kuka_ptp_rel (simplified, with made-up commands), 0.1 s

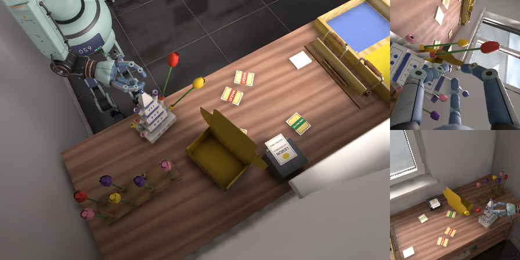R joints 13 31 134 -66 -72 20, 466 107 240, 61 74 -27, 33 7 94, 28, tips 0 -22 146, 19 11 147, -18 10 145. Torso joints 278. Base. Camera 984 46 1007, -32 16 -93, 52 86 -3

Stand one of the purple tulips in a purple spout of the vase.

PTP_REL {A1 2.71, A2 2.07, A3 -1.28, A4 -0.55, A5 -2.02, A6 0.30}
GRIP(27.4)
